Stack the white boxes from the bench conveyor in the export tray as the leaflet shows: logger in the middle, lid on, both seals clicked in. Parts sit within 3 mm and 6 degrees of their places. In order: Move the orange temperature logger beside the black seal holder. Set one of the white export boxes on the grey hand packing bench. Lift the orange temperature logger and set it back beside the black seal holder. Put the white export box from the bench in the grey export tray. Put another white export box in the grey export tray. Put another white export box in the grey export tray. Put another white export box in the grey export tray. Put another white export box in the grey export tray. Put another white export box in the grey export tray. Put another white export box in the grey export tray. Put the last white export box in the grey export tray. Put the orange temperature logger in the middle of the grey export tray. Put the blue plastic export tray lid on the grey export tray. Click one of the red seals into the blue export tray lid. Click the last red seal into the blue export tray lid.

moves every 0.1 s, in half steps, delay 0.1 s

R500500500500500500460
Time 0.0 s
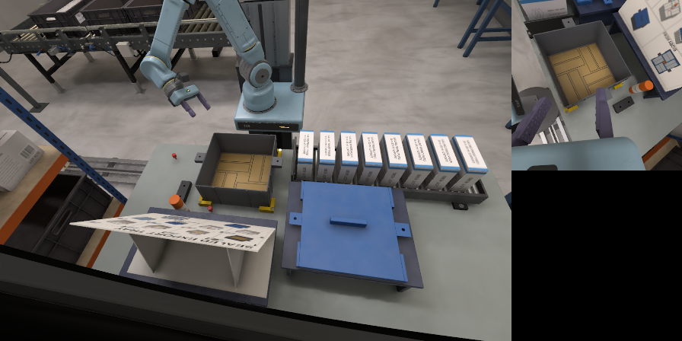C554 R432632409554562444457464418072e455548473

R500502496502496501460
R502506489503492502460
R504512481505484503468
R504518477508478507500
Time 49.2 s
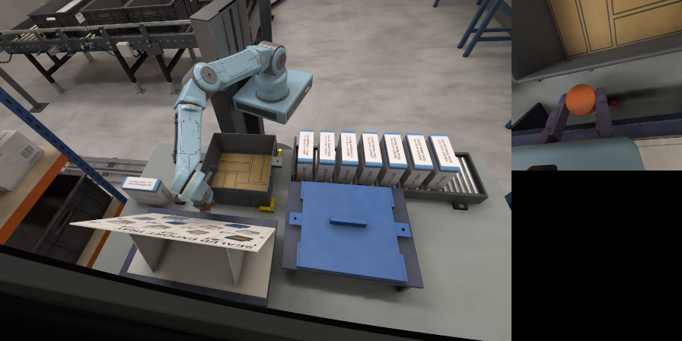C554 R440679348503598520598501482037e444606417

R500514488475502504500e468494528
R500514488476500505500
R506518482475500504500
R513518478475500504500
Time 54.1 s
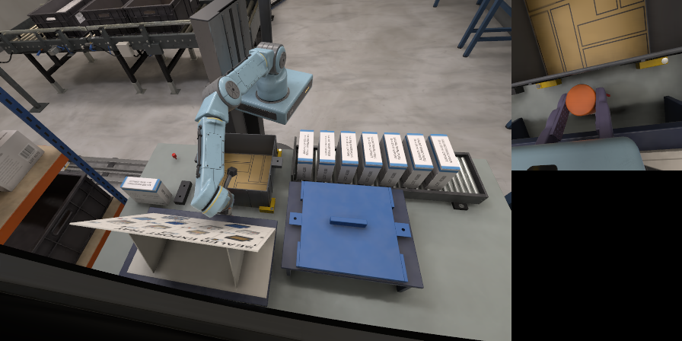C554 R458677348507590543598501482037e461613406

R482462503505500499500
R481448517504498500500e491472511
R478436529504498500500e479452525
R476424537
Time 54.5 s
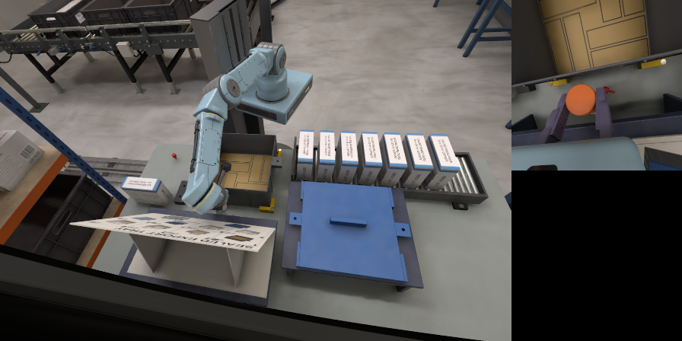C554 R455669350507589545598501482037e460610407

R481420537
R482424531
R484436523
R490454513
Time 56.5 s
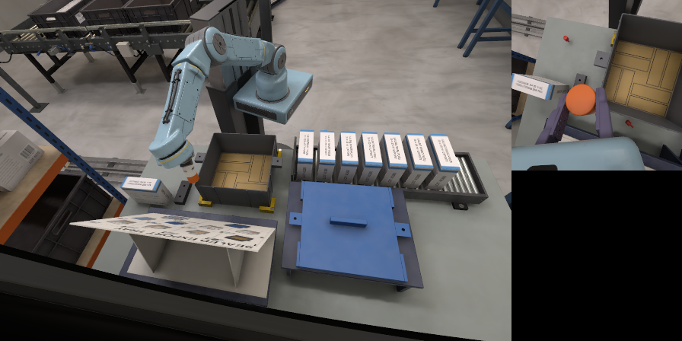C554 R427641375481579559595501530037e455584422

R448516537511464504500e479484527
R448528537511466504500e472490528
R446540538510466506500e472494525
R447550536509464508500e472496525
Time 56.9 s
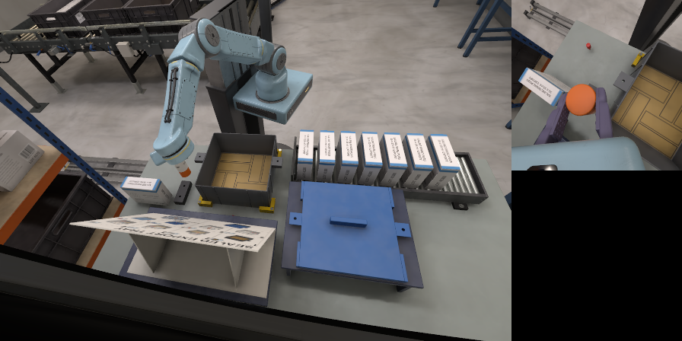C554 R415646384462572558584500554037e450580428

R447552536508464507500
R447552536508466507500
R447554536508466509500
R448554534508464509500
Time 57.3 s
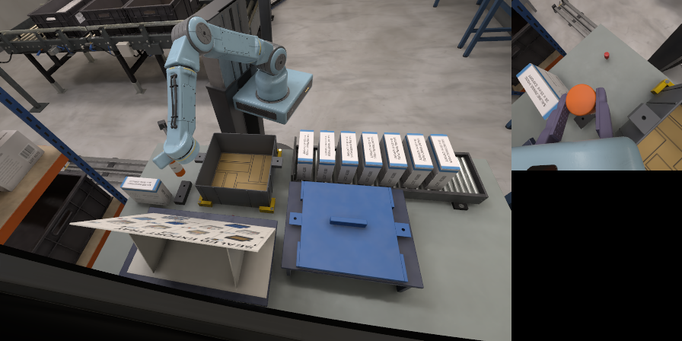C554 R403658391444566550567500575037e444580433

R449552533507466508500e468512523
R458548529505472507500
R466544522503478506500
R479532513501484505500
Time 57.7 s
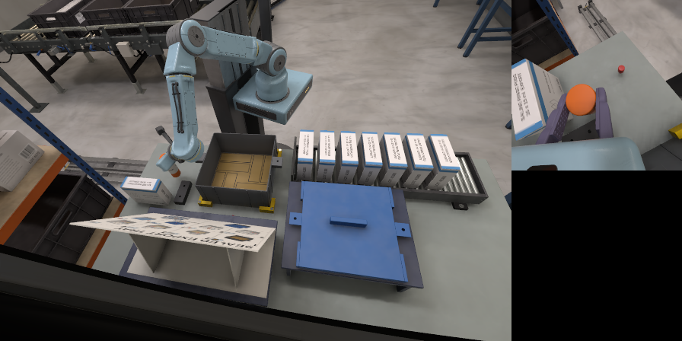C554 R393669398429559539548500588037e438582437

R485524510501488503500
R493518505
R498516503
R500514500
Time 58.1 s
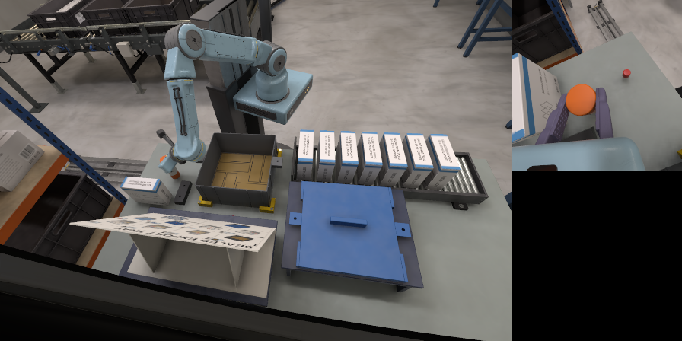C554 R390674400425558534541500591037e436585437

R500510500
R500508500
hold
hold
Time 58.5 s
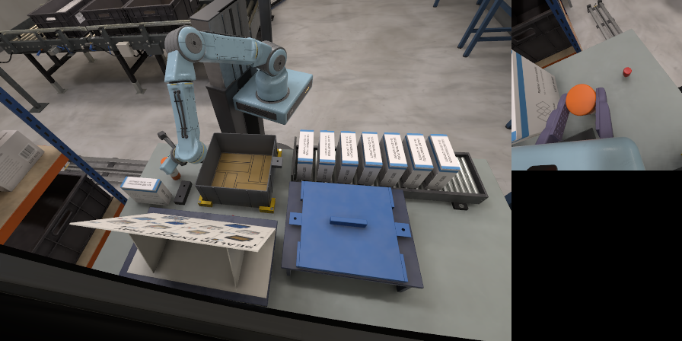C554 R390676400426558534541500591037e435586436

hold
R500500500500500500524
hold
hold
hold
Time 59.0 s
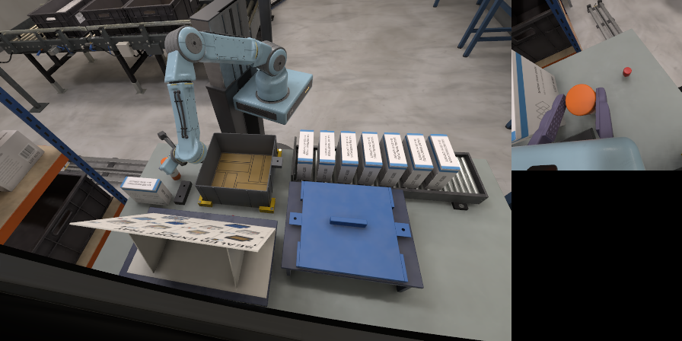C554 R390676400425558534541500591051e435586436

hold
hold
R500492500
R500476500e502486508
R498462492500498500500e505480512
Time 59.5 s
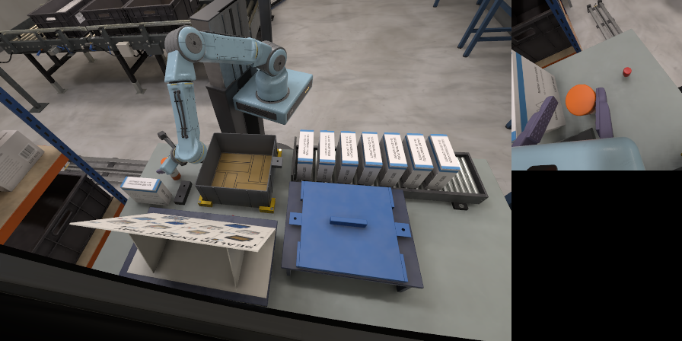C554 R390676400425558534541500591061e435586437

R489456480500494500500e507478511
R477464459499488497500e504490505
R465478436499480495500e496508495
R461492427499476495500e492520491
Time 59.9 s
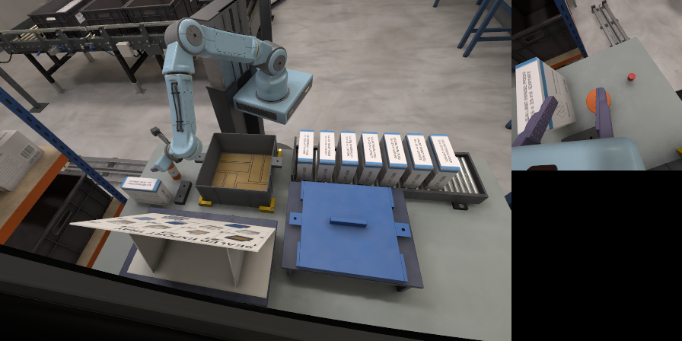C554 R387667395424558530537500593061e436582439

R463496432498476496500e490524490
R473498447498482499500e492522491
R479500460498486499500
R487500471499490497500
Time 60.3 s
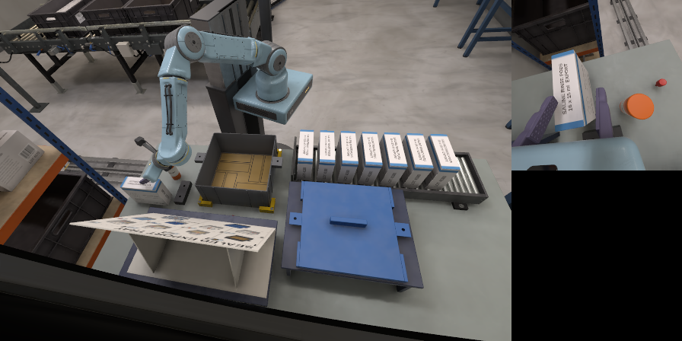C554 R380666381422561518522500598061e435587436

R491500483499494497500
R494500490
hold
hold
